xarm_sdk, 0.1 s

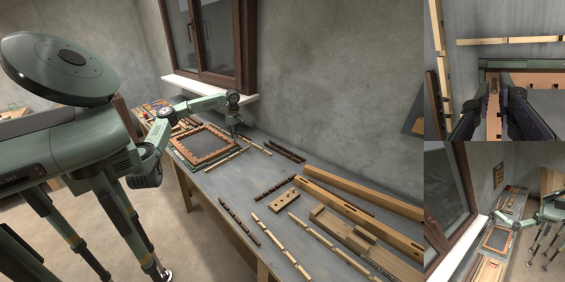R 785 153 86, 0 1 -100, -100 -1 0, 12. Base. Camera 187 -646 672, 41 75 -52, 83 -54 -12
arm.set_servo_cartesian([785.2, 153.3, 85.6, -180.0, 0.3, -89.5])
arm.set_gripper_position(88)
base.move(0.0, 0.0, 0.0)

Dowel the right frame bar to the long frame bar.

arm.set_servo_cartesian([785.4, 153.1, 89.3, -180.0, 0.2, -89.5])
arm.set_gripper_position(0)
base.move(0.2, 0.2, 0.0)
